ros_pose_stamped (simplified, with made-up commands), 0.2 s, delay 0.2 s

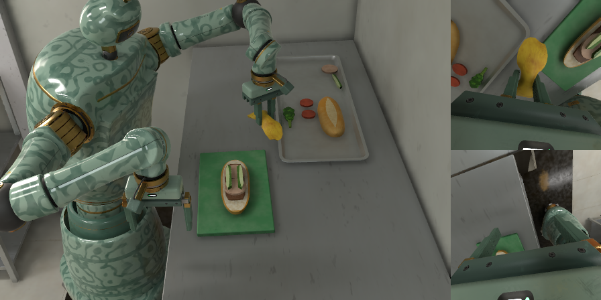R 454 -362 958, 0 0 -100, -95 -31 0, 110. L 536 114 937, 0 1 -100, -65 -76 -1, 27. Base. Camera 918 -1048 1774, -32 73 -61, 93 36 -6
right_pose: {position: {x: 0.4539, y: -0.3619, z: 0.9579}, orientation: {x: -0.809, y: 0.588, z: 0.000, w: 0.000}}
right_gripper: {position: 0.1100}
left_pose: {position: {x: 0.5360, y: 0.1138, z: 0.9373}, orientation: {x: -0.938, y: 0.347, z: -0.001, w: 0.004}}
left_gripper: {position: 0.0270}
base: {forward: 0.0000, left: 0.0000, turn_left: 0.000}

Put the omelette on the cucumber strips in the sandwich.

right_pose: {position: {x: 0.4538, y: -0.3620, z: 0.9578}, orientation: {x: -0.809, y: 0.588, z: 0.001, w: 0.001}}
left_pose: {position: {x: 0.5220, y: 0.0000, z: 0.9368}, orientation: {x: -0.864, y: 0.503, z: -0.002, w: 0.000}}
left_gripper: {position: 0.0267}
base: {forward: -0.0001, left: 0.0000, turn_left: 0.000}
